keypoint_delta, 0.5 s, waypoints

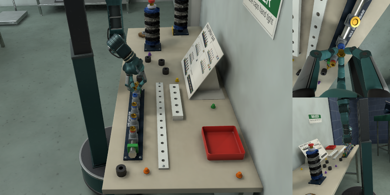R -82 760 1156, 0 100 0, -99 0 10, 19, tips 0 -18 152, 15 9 152, -15 9 152. Base. Camera 895, -2 58 81, 100 3 0

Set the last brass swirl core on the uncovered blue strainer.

R499507500485499501514499498t500510495i489493494m512490493 B500500500
